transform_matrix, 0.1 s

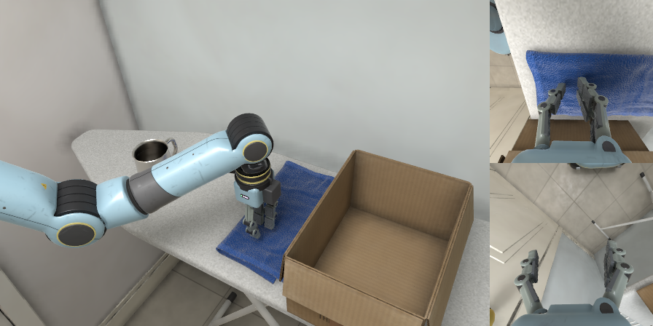R 516 -241 925, 0 0 -100, 0 100 0, 104. L 555 286 913, 1 0 -100, 72 70 1, 22. Camera 463 -265 1568, 11 75 -65, 97 -21 -9
right matrix: -1.000 0.000 0.000 0.516 0.000 1.000 0.000 -0.241 0.000 0.000 -1.000 0.925; gripper: 0.104
left matrix: -0.698 0.716 0.007 0.555 0.716 0.698 0.002 0.286 -0.003 0.007 -1.000 0.913; gripper: 0.022

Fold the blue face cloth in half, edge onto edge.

left matrix: -0.698 0.716 0.013 0.556 0.716 0.698 0.005 0.287 -0.005 0.012 -1.000 0.901
